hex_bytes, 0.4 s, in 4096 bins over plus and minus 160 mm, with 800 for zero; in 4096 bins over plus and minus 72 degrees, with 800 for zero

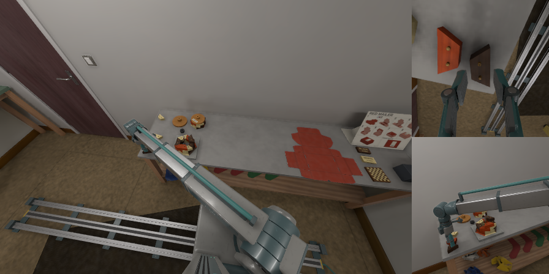R -435 841 540, 0 100 0, 17 0 -99, 39. Base. Camera 899, 0 80 60, 100 0 0

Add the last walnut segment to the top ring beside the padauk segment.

7EF7FE96480080080097D800800800
